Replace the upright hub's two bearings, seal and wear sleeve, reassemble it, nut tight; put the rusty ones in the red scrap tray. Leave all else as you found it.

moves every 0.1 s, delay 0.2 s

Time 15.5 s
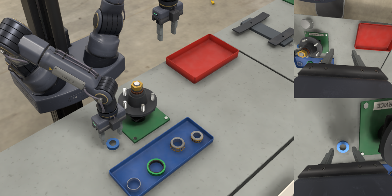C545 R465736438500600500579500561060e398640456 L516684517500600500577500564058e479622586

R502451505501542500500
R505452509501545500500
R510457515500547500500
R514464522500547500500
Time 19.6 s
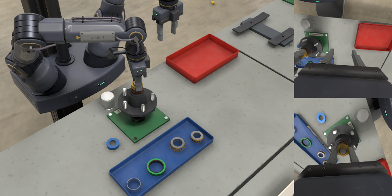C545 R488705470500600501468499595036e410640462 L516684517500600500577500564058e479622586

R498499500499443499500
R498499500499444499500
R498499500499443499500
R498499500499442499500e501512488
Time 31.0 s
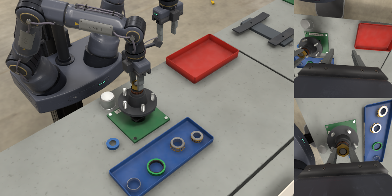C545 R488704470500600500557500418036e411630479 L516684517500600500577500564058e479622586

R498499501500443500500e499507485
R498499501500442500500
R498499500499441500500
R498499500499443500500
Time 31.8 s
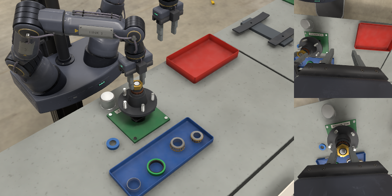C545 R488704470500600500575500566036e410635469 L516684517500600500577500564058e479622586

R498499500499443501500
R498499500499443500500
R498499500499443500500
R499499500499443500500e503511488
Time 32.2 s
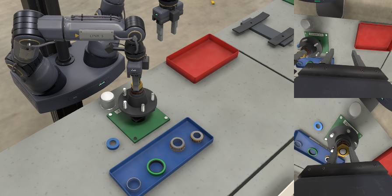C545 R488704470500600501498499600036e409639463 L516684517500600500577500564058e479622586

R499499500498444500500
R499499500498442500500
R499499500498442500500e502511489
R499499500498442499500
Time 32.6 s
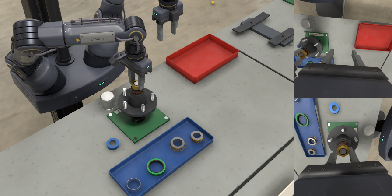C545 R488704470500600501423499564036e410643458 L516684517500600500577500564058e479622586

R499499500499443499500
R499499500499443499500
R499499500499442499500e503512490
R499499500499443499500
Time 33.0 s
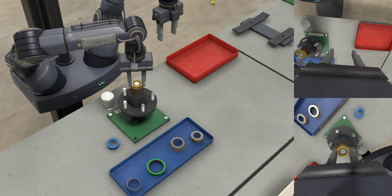C545 R488704470499600501402499482036e411648454 L516684517500600500577500564058e479622586

R499499500499447499512
R499499500499466499500
R499499500499489499500
hold
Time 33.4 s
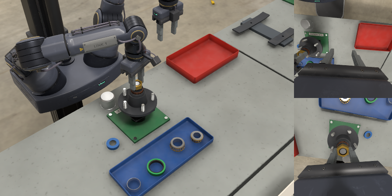C545 R488704470499600501449500414036e412652450 L516684517500600500577500564058e479622586

R499499501500504499500
R499499501500524500500e499498502
R499500500500546500500
R499500500500556499500
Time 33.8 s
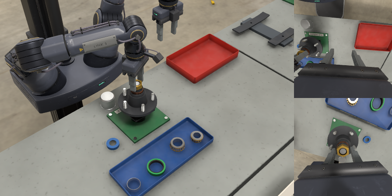C545 R488704470500600500456500410048e412652450 L516684517500600500577500564058e479622586

R498499501501557499500
R498499501501557500500e498491508
R499499501500556500500
R499499501500558500500
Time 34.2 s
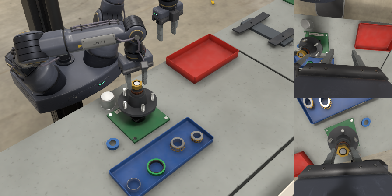C545 R488704470500600500406500467048e411648454 L516684517500600500577500564058e479622586

R499499500500558499500
R499499500500558499500e499492508
R499499501501556500500
R499500500501558500500
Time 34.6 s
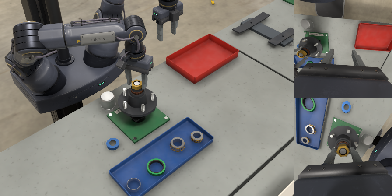C545 R488704470500600500414500551048e410643458 L516684517500600500577500564058e479622586

R499499500500557499500
R498499501500556499500
R498499501501556500500
R499500500501556500500
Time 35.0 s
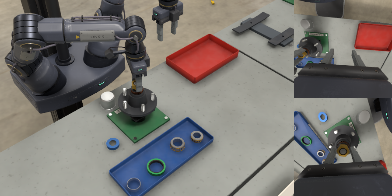C545 R488704470500600500484500599048e410639463 L516684517500600500577500564058e479622586

R499499500500557500500e501495509
R499499500500558500500
R499500500500556499500
R499499501500558499500
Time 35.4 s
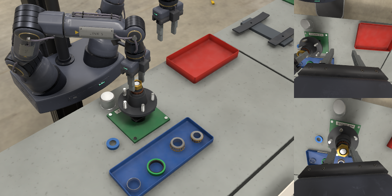C545 R488704470500600500565500576048e410636468 L516684517500600500577500564058e479622586

R498499501500556500500
R499499500500556500500
R499499500500556499500
R499499500500557499500e501496509
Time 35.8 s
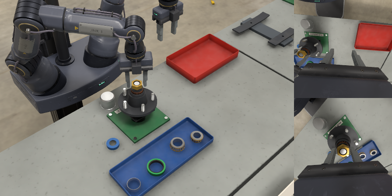C545 R488704470500600500600500499048e410633474 L516684517500600500577500564058e479622586

R498500500500553500460
R499500500500532500460
R499499500500512499460
hold
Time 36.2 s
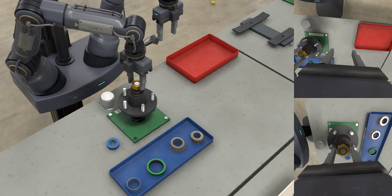C545 R488704470499600500566500425048e411631478 L516684517500600500577500564058e479622586

hold
R498500500500499500490
R498500500500500500490
R498500500500500500490
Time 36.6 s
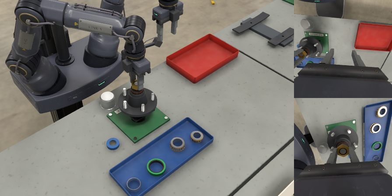C545 R488704470500600500557500418036e411630479 L516684517500600500577500564058e479622586

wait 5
R499500501500476501500
R499500501500451501500
R499500501500442500500
R498500500500443501500
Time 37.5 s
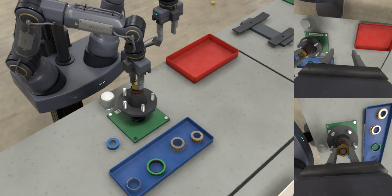C545 R488704470500600500568500427036e411631478 L516684517500600500577500564058e479622586

R498500500499442501500e500507485
R498500501499442501500
R498500501499443501500
R498500501499443500500
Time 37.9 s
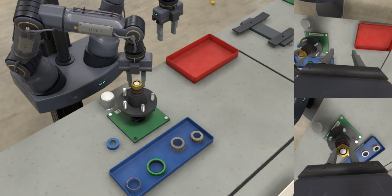C545 R488704470500600500600500506036e410633472 L516684517500600500577500564058e479622586

R498500501499443500500
R498500501499444500500
R498500501499442500500e502510487
R498499500498443500500
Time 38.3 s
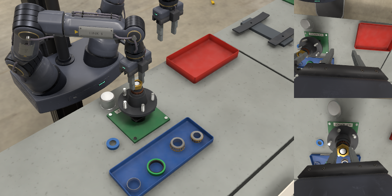C545 R488704470500600501560499580036e409636467 L516684517500600500577500564058e479622586

R498499500498442500500
R498499500498442500500
R499499500498443500500e502510488
R499499500498442499500
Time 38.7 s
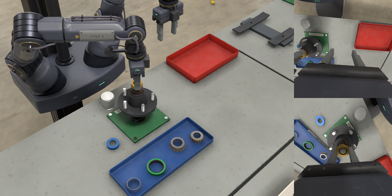C545 R488704470500600501477499597036e410640462 L516684517500600500577500564058e479622586

R499499500499444499500
R499499500499443499500
R499499500499442499500e501512489
R499499500499444499500
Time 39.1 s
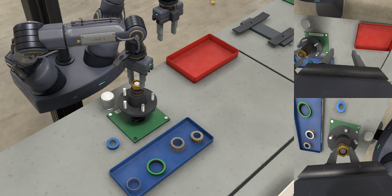C545 R488704470499600501411499546036e411644457 L516684517500600500577500564058e479622586

R499499500499442499500
R499499500499442499500
R499499500499442499500e502513490
R499499500499446499512
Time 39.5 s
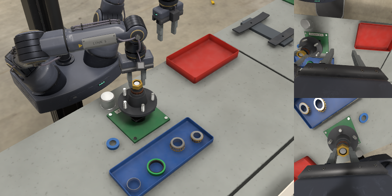C545 R488704470499600500408499461036e412649453 L516684517500600500577500564058e479622586

R499499500500467499500
R499499500500488499500
hold
hold
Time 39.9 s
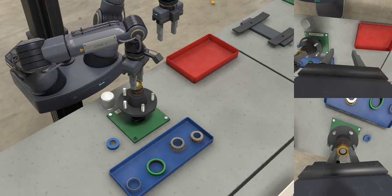C545 R488704470499600500456500410036e413653450 L516684517500600500577500564058e479622586

R499500501
R499500501500504500500
R499499501500523500500
R499499501500544499500
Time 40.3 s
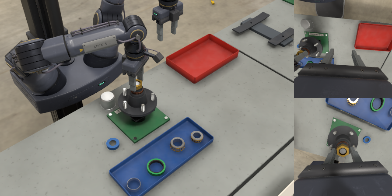C545 R488704470500600500458500409048e412653450 L516684517500600500577500564058e479622586

R499499500500554499500e497490506
R499500500500556500500
R499500500501555500500
R498499501500554499500
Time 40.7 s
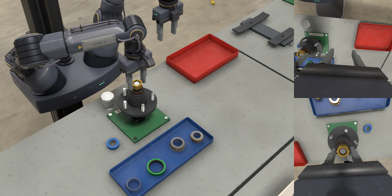C545 R488703470500600500416500445048e411650452 L516684517500600500577500564058e479622586

R498499501500555500500
R499499500501554500500e500493508
R499499500500555499500
R499500500500554500500
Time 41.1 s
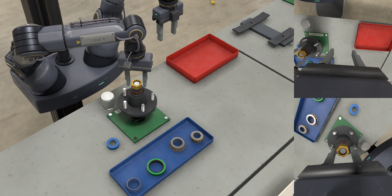C545 R488704470500600500403500525048e410644457 L516684517500600500577500564058e479622586

R499499501501554500500
R499499501500554499500e499493508
R498499500500555500500
R498499500501554500500
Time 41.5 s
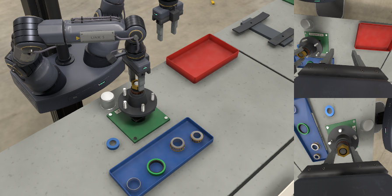C545 R488704470500600500454500589048e410640461 L516684517500600500577500564058e479622586

R499499500500554499500
R499500501500555499500
R499500501500555500500
R499499500501555500500
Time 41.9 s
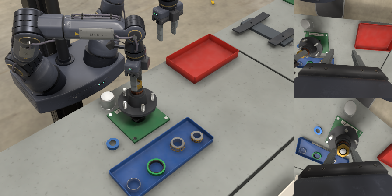C545 R488704470500600500535500594048e410637466 L516684517500600500577500564058e479622586

R499499500501554499500e501496508
R498499500500551500460
R498499500500532500460
R499499500500511500460
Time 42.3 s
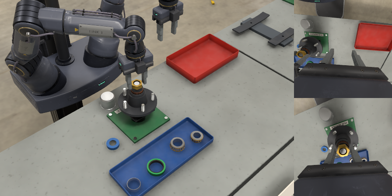C545 R488704470500600500593500536048e410634471 L516684517500600500577500564058e479622586

hold
R499500501500500500461
hold
hold
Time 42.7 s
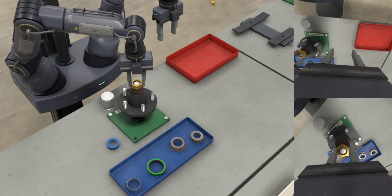C545 R488703470499600500600500509036e410633472 L516684517500600500577500564058e479622586

hold
R498500501500477500500
R498499501500454500500
R498499501499447500500
R498499501499447500500
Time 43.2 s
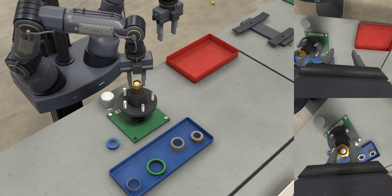C545 R488703470500600500597500522036e410634472 L516684517500600500577500564058e479622586

R498499501499445500500e500509486
R498499500499446500500
R498499500499445500500
R498499500499446500500
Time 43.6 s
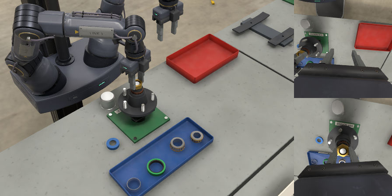C545 R488703470500600500552500585036e410636467 L516684517500600500577500564058e479622586

R498499500499446500500
R499499500499446500500
R499499500499447500500e502510488
R499499500499446500500
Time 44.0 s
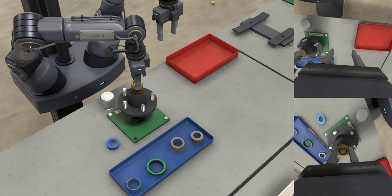C545 R488703470500600501472499596036e410640462 L516684517500600500577500564058e479622586

R499499500499446500500
R499499500499447499500
R499499500499447499500e502511490
R499499500499446499500
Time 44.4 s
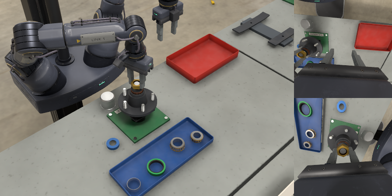C545 R488703470499600501411499545036e410644457 L516684517500600500577500564058e479622586

R499499500499446499500
R499499500499447499500
R499499500499446499500e503512490
R499498500499450499500
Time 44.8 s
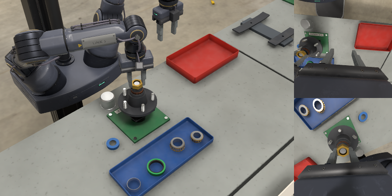C545 R488703470499600501406499466036e411648453 L516684517500600500577500564058e479622586

R499491500499470499500
R497483499500492500500
R489479489500509500500
R479482477500520500500
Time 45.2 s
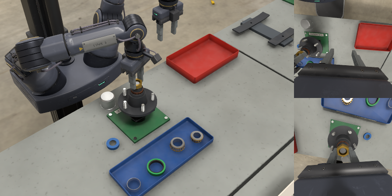C545 R488702470500600500448500415036e412652451 L516684517500600500577500564058e479622586

R471495467500528500500
R466507461500533500500e463495489
R464513458500536500500
R465514459500535500500
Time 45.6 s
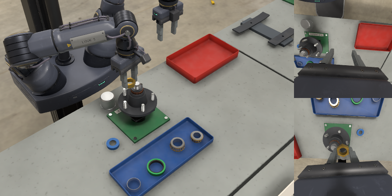C545 R480696461500600500428500431036e403647450 L516684517500600500577500564058e479622586

R465515460500535500500
R465517461500536500500
R468523463500539500500
R472531467500541500500e480502496
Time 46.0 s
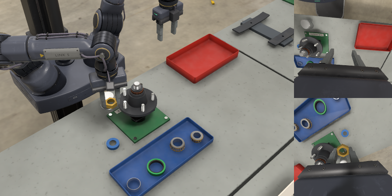C545 R465702443500600500402500478036e386645447 L516684517500600500577500564058e479622586

R478539474500542500500
R484546482500541500500
R490551490500540500500
R496551496500536499500
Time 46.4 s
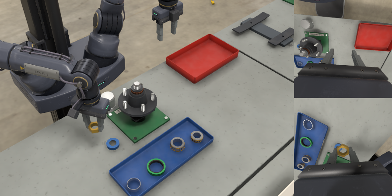C545 R452716428500600500408500540036e377645446 L516684517500600500577500564058e479622586

R499544499499528499500
R499535501499520500500
R499525501500511500500e506512492
R500519501500503500513
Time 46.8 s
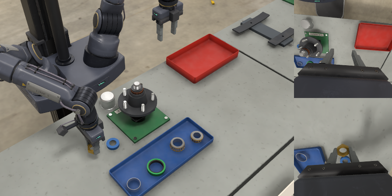C545 R450739425500600500442500581036e380649443 L516684517500600500577500564058e479622586

R500509501
hold
R499500501
hold
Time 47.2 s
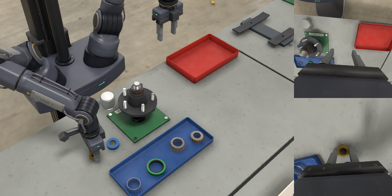C545 R450747425500600500450500586036e382653440 L516684517500600500577500564058e479622586

hold
hold
hold
R499483500
R499466500500501500500
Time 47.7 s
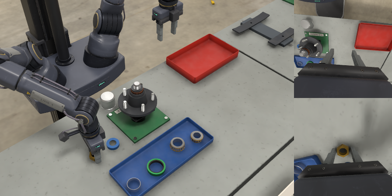C545 R450748425500600500450500586049e382653440 L516684517500600500577500564058e479622586

R500454501500506499500
R500449501500511500505
R500446502500516500500
R501447503500522500500
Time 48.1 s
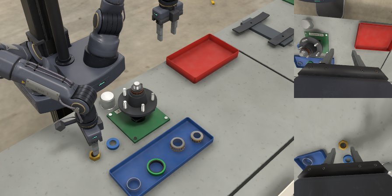C545 R450732425500600500455500589049e379647444 L516684517500600500577500564058e479622586

R505447508500526500500e501486515
R511450515500528500500
R518459523501528500500
R525468531501529500500
